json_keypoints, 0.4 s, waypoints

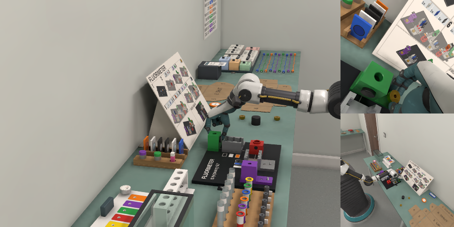R 582 -450 24, 0 0 -100, 97 -26 0, 16, tips 12 30 124, 25 61 125, 6 61 125, -10 41 57, -21 41 52. Base. Camera 577 1108 670, 10 -94 -34, -99 -10 -3
{"arm": {"points": [581.5, -450.1, 143.9, 564.4, -445.7, 23.8, 598.8, -454.9, 23.9], "thumb": [12.3, 30.3, 124.1], "index": [24.5, 60.9, 125.2], "middle": [5.5, 61.0, 124.8], "ring": [-9.7, 40.7, 57.1], "little": [-21.5, 40.5, 52.0]}, "base": [0.0, 0.0, 0.000]}

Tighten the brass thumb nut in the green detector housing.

{"arm": {"points": [581.9, -451.1, 143.8, 572.8, -445.9, 23.8, 590.7, -456.1, 23.8], "thumb": [20.4, 57.3, 113.6], "index": [21.8, 46.8, 120.1], "middle": [5.8, 48.6, 119.4], "ring": [-10.2, 42.3, 56.1], "little": [-21.5, 41.6, 51.0]}, "base": [0.1, 0.0, 0.000]}
